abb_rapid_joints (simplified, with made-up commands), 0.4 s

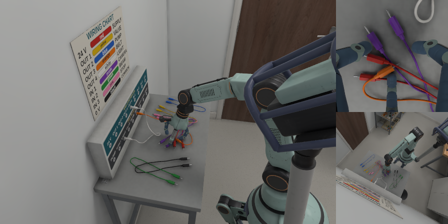R joints 10 2 109 20 46 59, 464 -20 24, 23 18 -96, 17 -98 -14, 68, tips 0 -42 144, 37 21 144, -37 21 144. Torso joints 89. Base. Camera 131 664 829, 35 -68 -64, -89 -45 -2
MoveAbsJ [9.8,1.9,109.1,20.3,46.5,59.3], v10, fine, tool0;
g_MoveTo 68.4;
Set_thumb [0.0,-42.4,144.1];
Set_index [36.5,20.9,144.0];
Set_middle [-36.6,20.7,143.9];
Set_torso [89.1];
Set_base [0.0,0.0,0.0];

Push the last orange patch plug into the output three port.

MoveAbsJ [10.1,0.4,111.4,20.7,45.7,58.6], v30, fine, tool0;
g_MoveTo 68.1;
Set_thumb [0.0,-42.1,143.8];
Set_index [36.3,20.6,143.9];
Set_middle [-36.2,20.5,143.7];
